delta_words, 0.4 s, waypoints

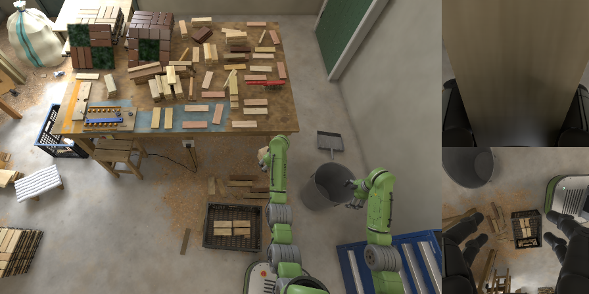R 667 1159 316, 0 100 0, -18 0 -98, 90, tips 18 -53 147, 18 53 147, -18 53 147, -18 -53 147. L 279 1192 487, 0 100 0, -90 0 -43, 43, tips 18 29 145, 18 -30 146, -18 -31 146, -18 29 146. Base. Camera 2091, 1 89 45, 100 -2 0

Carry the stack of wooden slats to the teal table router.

R left 1 up 1 near 1 tipaway 0 open 1t500500500i500501500m500501500r500499500 L left 1 up 2 tipaway 0 close 15t500472489i501537486m501539484r501465485 B496511499
